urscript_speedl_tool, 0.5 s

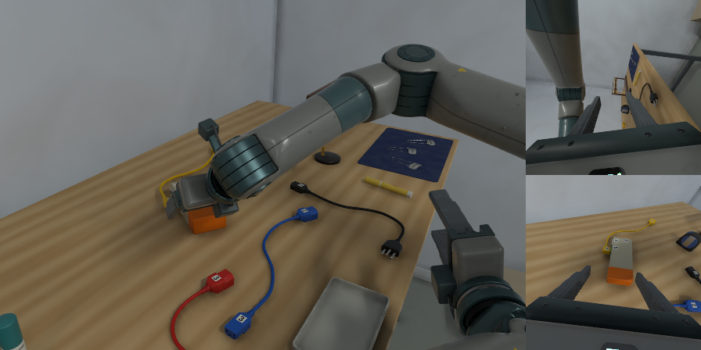R -105 405 666, -34 65 68, 89 -1 45, 106. L 278 319 513, 10 -1 99, 26 96 -2, 60. Camera 478, 2 45 89, 100 -4 0

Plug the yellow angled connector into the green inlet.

speedl(in_tool([-0.007, -0.033, -0.027, 0.01, 0.00, 0.00]), a=5) # right
rq_move(36) # right
speedl(in_tool([0.000, 0.000, 0.000, 0.00, 0.00, 0.00]), a=5) # left
rq_move(135) # left
